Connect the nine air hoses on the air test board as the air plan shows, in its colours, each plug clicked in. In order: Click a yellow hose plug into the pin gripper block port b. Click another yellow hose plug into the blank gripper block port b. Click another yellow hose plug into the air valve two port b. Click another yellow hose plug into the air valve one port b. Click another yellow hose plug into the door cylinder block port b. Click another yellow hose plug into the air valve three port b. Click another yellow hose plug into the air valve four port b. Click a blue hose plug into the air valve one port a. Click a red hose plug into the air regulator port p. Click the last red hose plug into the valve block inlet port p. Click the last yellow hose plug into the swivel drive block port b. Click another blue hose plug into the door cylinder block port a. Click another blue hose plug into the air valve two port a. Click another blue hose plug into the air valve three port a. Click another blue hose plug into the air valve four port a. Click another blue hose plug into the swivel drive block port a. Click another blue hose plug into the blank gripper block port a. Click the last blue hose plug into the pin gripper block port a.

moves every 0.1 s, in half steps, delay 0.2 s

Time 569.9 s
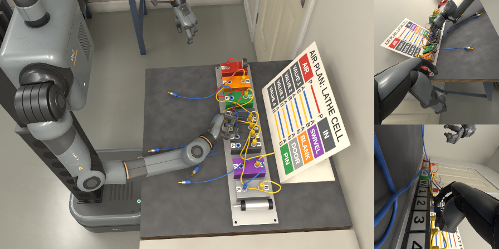C558 R536768416590538521494463593002t510533607i525557611m506546563r486543556e415740358 L489755521500600501440500580039t517492616i527415617m506456575r487460566e411651555

R486458496496498512500t506484501i502515499m500500506r500499505
R476444497493496524500t505486504i502516501m500500506r500499506e530452391
R464440499491494530500t502484510i501515507m500499505r500499505e559412360
R454442500491494532500t501491508m500499504r500499504
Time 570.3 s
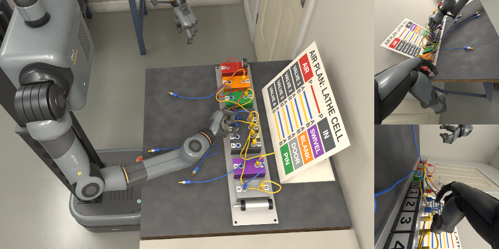C558 R533760416585548521496466594025t516518608i526574610m506545570r487541562e418734343 L489755521500600501440500580039t517492616i527415617m506456575r487460566e411651555

R446450498491494534500t500495504i500505505m500499503
R444460496491494534500r500500501
R448468494493496530500
R456476495493496526500
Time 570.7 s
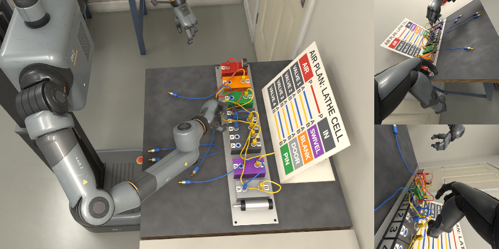C558 R521750415571568519500472596039t516508616i527584617m506544574r487540566e437701317 L489755521500600501440500580039t517492616i527415617m506456575r487460566e411651555

R468486497495496518500
R486492498498498510500
R496498500
hold
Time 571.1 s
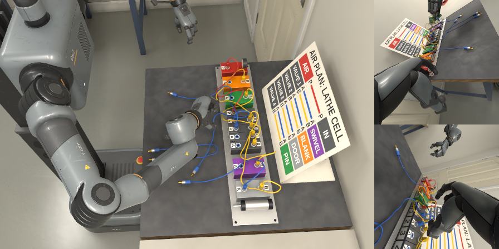C558 R514747414561578518503476597039t517508616i527584617m506544574r487540566e443682313 L489755521500600501440500580039t517492616i527415617m506456575r487460566e411651555

hold
R498504490498498506500
R493510478496498514500
R489514466493498520500
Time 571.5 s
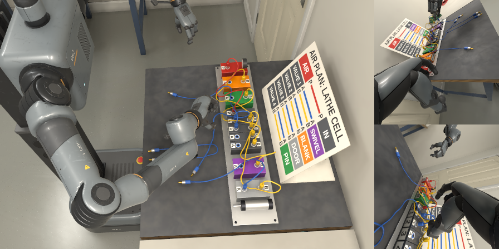C558 R514747414559579518503476597039t517508616i527584617m506544574r487540566e442682313 L489755521500600501440500580039t517492616i527415617m506456575r487460566e411651555

R487516458491498526500
R484520453491496532500
R484522451491496534500
R484522449491496534500
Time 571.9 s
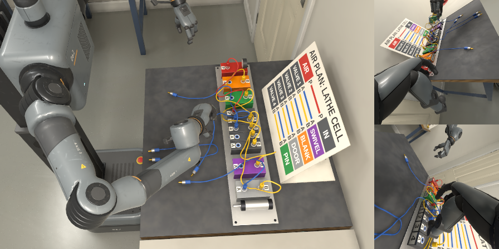C558 R510751405542590514505482598039t517508616i527584617m506544574r487540566e441678312 L489755521500600501440500580039t517492616i527415617m506456575r487460566e411651555

R484522447491498534500
R482524447491498536500
R482524449489496536500
R482524449489496534500
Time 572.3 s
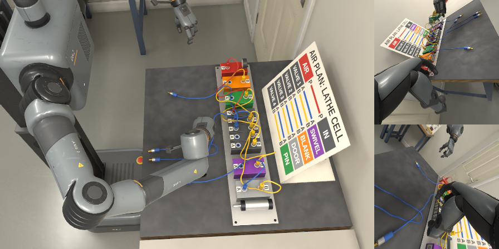C558 R505756393517598509506490599039t517508616i527584617m506544574r487540566e441676311 L489755521500600501440500580039t517492616i527415617m506456575r487460566e411651555

R484524449489496534500
R482524449491496534500
R484524449491496534500
R482528449489496536500
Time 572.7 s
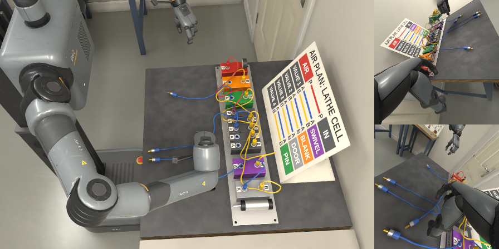C558 R501761382491600502504499600039t517508616i527584617m506544574r487540566e444676313 L489755521500600501440500580039t517492616i527415617m506456575r487460566e411651555

R484530453489496534500
R484534455489496534500
R484538455489496532500
R487540460493498524500
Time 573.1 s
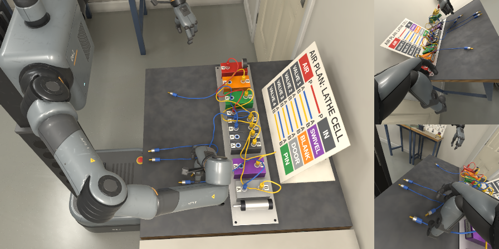C558 R496768371465594494501507600039t517508616i527584617m506544574r487540566e449680317 L489755521500600501440500580039t517492616i527415617m506456575r487460566e411651555

R487542466496500514500
R489536474
R493528482498500500500
R496516490
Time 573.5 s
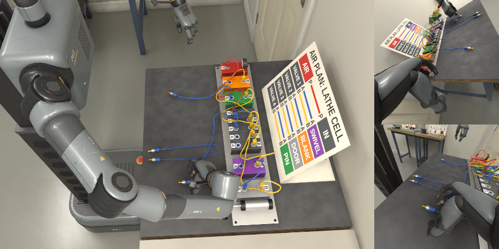C558 R493776363454588491499510600039t517508616i527584617m506544574r487540566e451685320 L489755521500600501440500580039t517492616i527415617m506456575r487460566e411651555

hold
hold
hold
R500502500
R498506498
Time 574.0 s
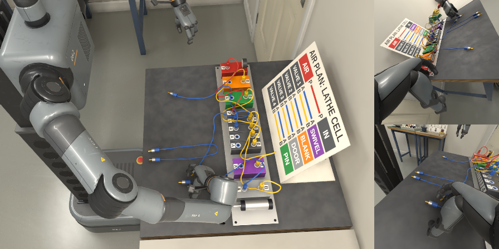C558 R493778362454588491499510599039t517508616i527584617m506544574r487540566e451686320 L489755521500600501440500580039t517492616i527415617m506456575r487460566e411651555

R496508496
R496510496
R498510496500498500500
R500510498
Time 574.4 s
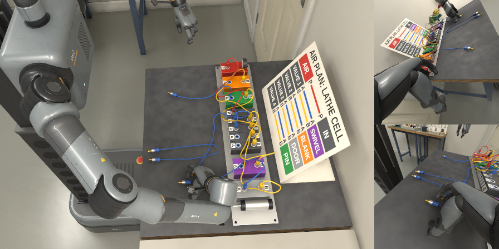C558 R492780361454588491499510599039t517508616i527584617m506544574r487540566e451687320 L489755521500600501440500580039t517492616i527415617m506456575r487460566e411651555

R500510500
R498512500
R500512500
R500512500
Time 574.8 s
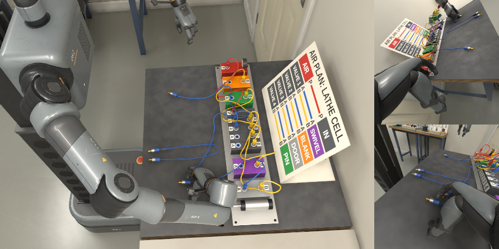C558 R492782361454588490498510599039t517508616i527584617m506544574r487540566e451688321 L489755521500600501440500580039t517492616i527415617m506456575r487460566e411651555

R500512500
R500500500
hold
Ri500501500
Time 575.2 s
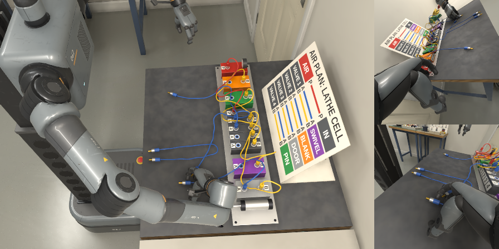C558 R492783361454588490498510600039t517508616i527583617m506544574r487540566e451690322 L489755521500600501440500580039t517492616i527415617m506456575r487460566e411651555

R500500498
hold
hold
R500500500
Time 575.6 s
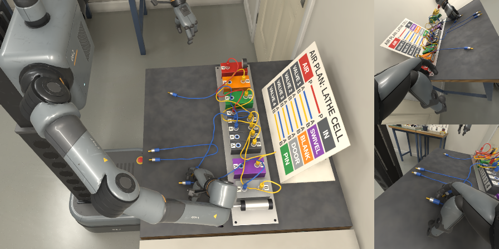C558 R492783361454588490498510599039t517509616i527584617m506544574r487540566e451689322 L489755521500600501440500580039t517492616i527415617m506456575r487460566e411651555

Rt501502496i500497496
R498502502t501505493i500495493
R496504504i500495493
R496506504t500505495i500495496
R496506504t500505498i500495499
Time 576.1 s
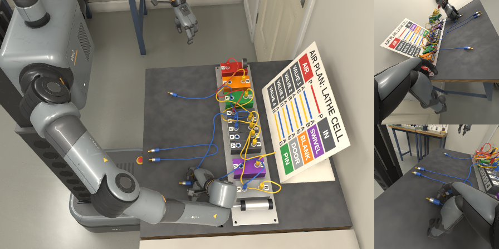C558 R492784361454588490498510599032t518513610i527579610m506544574r487540566e451689322 L489755521500600501440500580039t517492616i527415617m506456575r487460566e411651555

R498506504t500505499i500495500
R498504502t500505500i500495500
R498502502t500504500i500495500
Rt500503500i500495500
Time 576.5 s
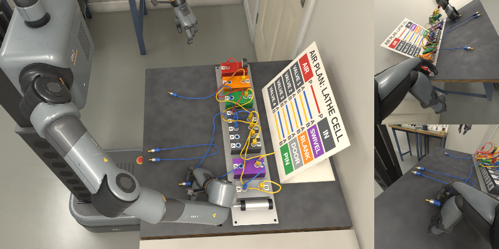C558 R491785362454588490498510599024t518518608i526573609m506544574r487540566e451690322 L489755521500600501440500580039t517492616i527415617m506456575r487460566e411651555

R498500502t500502500i500495500
R498500502t500502500i500495500
R498500502t500503500i500495500
Rt500503500i500495500
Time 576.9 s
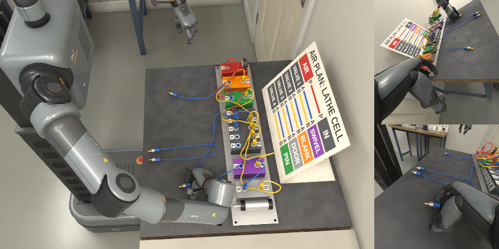C558 R491785362454588490498510599017t518522608i526567609m506544574r487540566e451690322 L489755521500600501440500580039t517492616i527415617m506456575r487460566e411651555

R498500502t500504500i500495500
Rt500504500i500494500
R498500502t500504499i500494499
Rt500504499i500494499
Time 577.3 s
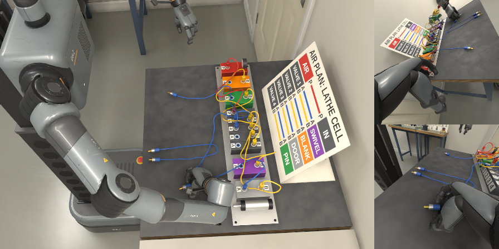C558 R490785363454588490498510599010t518526608i525561609m506544574r487540566e451690322 L489755521500600501440500580039t517492616i527415617m506456575r487460566e411651555

Rt499503500i499495500
Rt499503500i499495500
Rt500502499i500497499
Rt501512495i499489493m500500498r500500498
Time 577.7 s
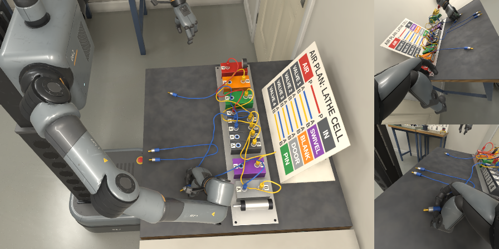C558 R490785363454588490498510599003t517530608i525555609m506544574r487540566e451690322 L489755521500600501440500580039t517492616i527415617m506456575r487460566e411651555

Rt503520490i499483488m500500497r500500497
Ri499483488
R500500502t502515493i499486491m500500497r500500497
Rt502512495i499489494m500500497r500500497
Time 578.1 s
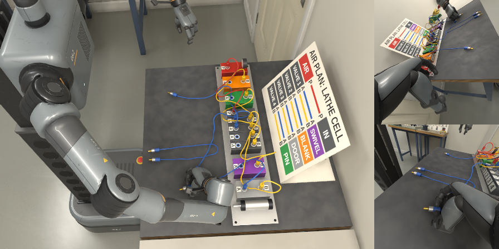C558 R490785363454588490498510599002t517531608i525554609m506544572r487540564e451690322 L489755521500600501440500580039t517492616i527415617m506456575r487460566e411651555

Rm500500497
Rm500500497r500500497
Rt502514493i499487491m500500497
Rt503517492i499485490m500500497r500501497
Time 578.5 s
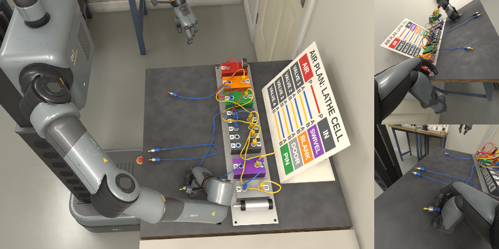C558 R490785363454588490498510599002t517531608i525554609m506544568r487540561e451690322 L489755521500600501440500580039t517492616i527415617m506456575r487460566e411651555

R500498500t504520490i499483487m500500497
R500482500500500498500t503518491i499484489m500500497r500501498
R502464502502502494500t502514494i499488492m500501498r500501498
R504450506505502484500t502512495i499489493
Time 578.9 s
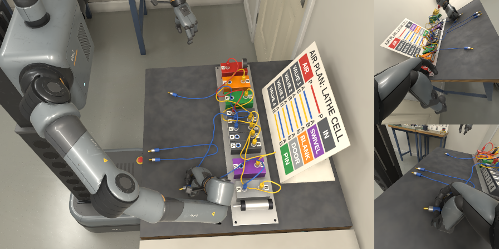C558 R490783363455589490498510599002t517531608i525554610m506544565r487541558e451689321 L489755521500600501440500580039t517492616i527415617m506456575r487460566e411651555

R506446512507504476500m500501499r500501499
R511444520509504470500
R515444526509504466500
R521448529511504464500
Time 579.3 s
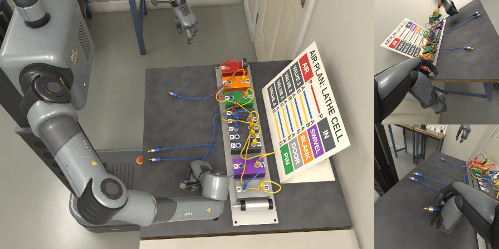C558 R492772366470595495502506600002t517531608i525554610m506545563r486543556e444680314 L489755521500600501440500580039t517492616i527415617m506456575r487460566e411651555

R523456533511506466500
R523464537511506466500t502513494i499488492
R523466539511504464500t502512494i499489492
R523472539509504464500t502513494i499488492
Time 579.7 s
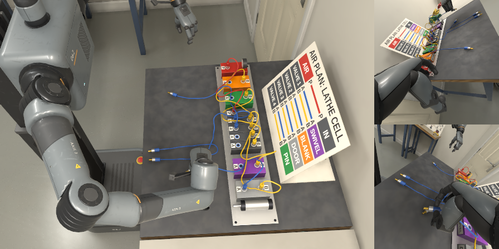C558 R498763374497600503506498600002t517531608i525554610m506545563r486543556e437674309 L489755521500600501440500580039t517492616i527415617m506456575r487460566e411651555

R523476539509506464500t502512494
R523480541511506464500t502514494i499487491
R525482541511504464500t503516492i499485489
R525484541511504464500t504518490i499483487
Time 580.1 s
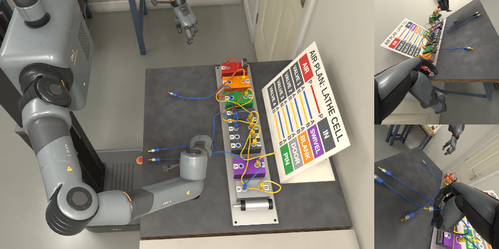C558 R504757383524597509508489599002t516531608i525554610m506545563r486543556e433674307 L489755521500600501440500580039t517492616i527415617m506456575r487460566e411651555

R525486541509504464500t504520489i499481485
R525488541509504464500t504522487i498480483
R525488541511504464500t504522488i498480484
R527488537511506466500
